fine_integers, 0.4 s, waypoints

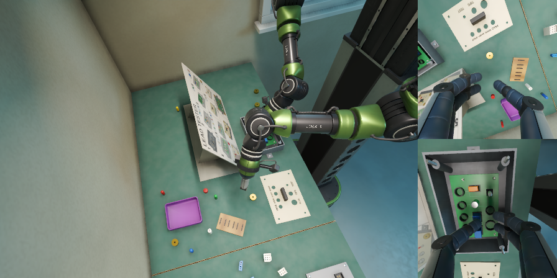R 220 -66 59, 0 0 -100, -100 8 0, 20, tips 0 -19 145, 12 18 147, -12 18 147. L 421 131 168, 0 0 -100, 68 73 0, 20, tips 0 19 145, 12 -18 146, -12 -18 147. Base. Camera 592 390 926, -12 -51 -85, -92 38 -9
21980,-6557,5900,-21310,23062,14,1985,0,-1895,14536,1151,1784,14683,-1151,1817,14697,42106,13116,16801,-11468,-29243,-24,2017,0,1931,14537,1152,-1786,14640,-1151,-1806,14665,0,0,0

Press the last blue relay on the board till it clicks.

22178,-6576,4631,-21324,23078,49,2027,0,-1899,14550,1151,1801,14682,-1151,1803,14702,42091,13132,16799,-11469,-29245,-18,2063,0,1910,14530,1152,-1792,14635,-1152,-1822,14673,8,10,1
